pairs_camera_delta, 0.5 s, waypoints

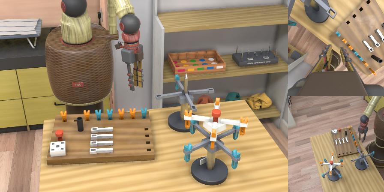R -39 -52 1718, 6 86 50, -61 43 -66, 30. Camera 1059, 0 -84 -54

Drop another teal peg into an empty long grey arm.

position x=-153 y=+73 z=-18 rotation rx=-1.0 ry=-27.7 rz=-18.9 grip=-1
